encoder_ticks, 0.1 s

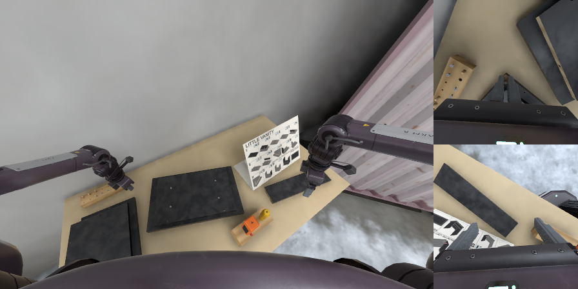R joints 110 65 -131 107 -75 -3 66, 402 -383 1004, -8 -16 -98, -90 44 0, 110. L joints 78 63 -119 79 -50 2 -102, 440 447 859, 1 0 -100, -49 -87 -1, 6. Torso joints 865. Base. Head 0 50. Camera 132 0 1572, 64 0 -77, 0 -100 0
3300,2783,554,3268,1197,2015,2802,110,2935,2768,699,2942,1483,2066,891,6,865,0,0,2048,2047,2616

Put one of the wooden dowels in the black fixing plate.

3300,2783,554,3268,1198,2014,2802,110,2941,2754,695,3031,1479,2011,972,1,866,0,0,2048,2047,2616
